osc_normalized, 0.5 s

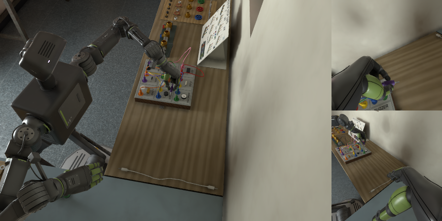R 323 -279 378, -31 38 -87, 77 64 1, 96, tips 15 -12 123, 21 106 124, 4 106 125, -13 107 122, -28 104 102. L 456 322 216, 7 -26 -96, -98 -20 -2, 2, tips 15 -35 124, 16 -58 125, 7 -45 65, -10 -43 57, -22 -41 52. Base. Camera 698 -531 1247, -18 56 -81, 94 33 2

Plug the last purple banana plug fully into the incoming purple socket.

[-0.002, 0.001, 0.001, 0.000, 0.000, 0.000, -1.00, 0.000, 0.000, 0.000, 0.000, 0.000, 0.000, 0.000, 0.000, 0.000, 0.000, 0.000, 0.000, 0.000, 0.000, 0.000, -0.404, 0.449, 0.066, 0.327, -0.016, -0.462, 1.00, 0.000, 0.000, 0.000, 0.000, 0.000, 0.000, 0.000, 0.000, 0.000, 0.000, 0.000, 0.000, 0.000, 0.000, 0.000, 0.000, 0.000, 0.000]
